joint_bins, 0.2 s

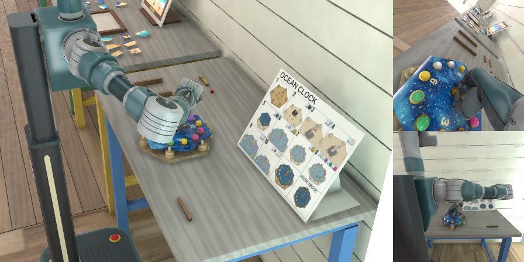R joints 71 73 -96 129 93 -43 -40, 342 -129 48, 1 0 -100, 6 100 0, 1, tips 18 34 106, 19 56 108, 7 45 62, -10 43 56, -22 42 51. Torso joints 733. Base. Camera -153 -1587 1049, 30 78 -55, 93 -36 0

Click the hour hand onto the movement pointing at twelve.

128 129 128 128 129 128 127 0 129 131 126 128 127 128 128 128 128 128 128 128 128 128 128 128 128 128 128
